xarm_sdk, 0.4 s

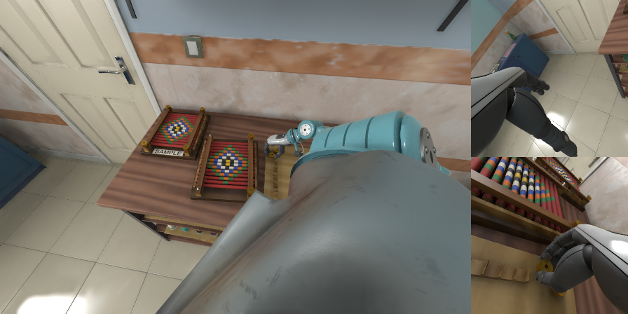R 261 -543 832, 0 0 -100, 100 8 0, 18, tips 15 31 123, 24 64 125, 5 64 124. L 367 336 1105, 0 0 -100, -100 0 0, 96, tips 15 12 123, 21 -106 124, 4 -106 125. Base. Head -52 51. Camera 96 -59 1416, 39 -49 -78, -78 -62 0
right.set_servo_cartesian([261.5, -543.1, 832.2, -180.0, -0.1, 94.7])
right.set_gripper_position(162)
right.move_thumb(15.3, 30.9, 123.0)
right.move_index(24.1, 64.4, 124.8)
right.move_middle(4.6, 63.9, 124.3)
left.set_servo_cartesian([366.7, 336.3, 1104.8, 180.0, 0.0, -90.0])
left.set_gripper_position(850)
left.move_thumb(15.1, 12.0, 123.1)
left.move_index(21.2, -105.7, 124.2)
left.move_middle(4.1, -106.2, 125.3)
base.move(0.0, 0.0, 0.0)
head.move(-51.6, 51.3)

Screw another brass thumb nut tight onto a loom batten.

right.set_servo_cartesian([269.9, -539.8, 883.8, -179.8, 0.1, 94.9])
right.set_gripper_position(41)
right.move_thumb(16.7, 48.3, 117.8)
right.move_index(22.2, 54.9, 121.8)
right.move_middle(5.9, 55.2, 121.3)
left.set_servo_cartesian([366.6, 336.4, 1104.8, 180.0, 0.0, -90.0])
base.move(-0.2, -0.1, 0.0)
head.move(-51.5, 51.3)
